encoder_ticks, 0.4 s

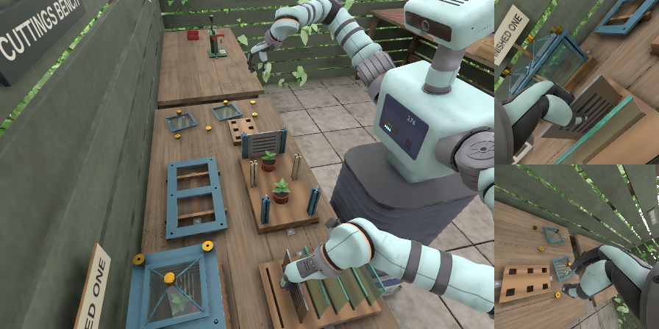R joints 147 97 -118 116 -133 107 -128, 476 -381 292, 0 0 -100, 71 -70 0, 29, tips 13 19 104, 20 60 105, 6 60 105. L joints 67 84 -62 111 77 -65 73, 550 320 82, 0 0 -100, -100 0 0, 1, tips 13 -31 105, 20 -44 106, 6 -45 105. Torso joints 197. Base. Camera 700 526 690, -14 -71 -69, -98 20 -1
3718,3147,700,3373,533,3264,592,29,13,19,104,20,60,105,6,60,105,2810,3003,1348,3313,2927,1303,2878,1,13,-31,105,20,-44,106,6,-45,105,197,0,0,2048

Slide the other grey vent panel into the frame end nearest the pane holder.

3718,3147,700,3373,533,3264,591,29,13,19,104,20,60,105,6,60,105,2810,3003,1347,3313,2927,1303,2878,0,14,-41,102,19,-41,105,6,-41,104,197,0,0,2048
